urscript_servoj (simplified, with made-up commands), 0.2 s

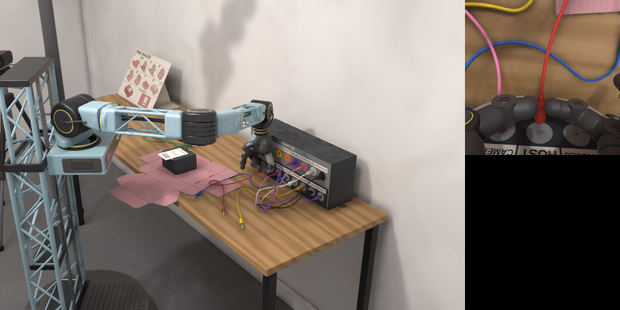R joints 28 85 79 94 -87 76 -61, 759 203 47, 4 3 -100, -60 80 0, 6, tips 0 -17 158, 30 94 176, 0 12 161, -30 94 177. Torso joints 539. Base. Camera 611 -1929 1112, 1 91 -42, 100 -1 0
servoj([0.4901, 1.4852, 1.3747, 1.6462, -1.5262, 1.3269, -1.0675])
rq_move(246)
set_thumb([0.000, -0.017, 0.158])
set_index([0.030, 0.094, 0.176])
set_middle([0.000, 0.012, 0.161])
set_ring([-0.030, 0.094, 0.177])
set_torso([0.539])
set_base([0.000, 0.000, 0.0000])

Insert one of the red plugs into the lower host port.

servoj([0.4773, 1.4849, 1.3737, 1.6251, -1.5225, 1.3267, -1.0758])
rq_move(255)
set_thumb([0.000, -0.007, 0.152])
set_middle([0.000, -0.004, 0.152])
set_base([0.000, 0.000, -0.0001])
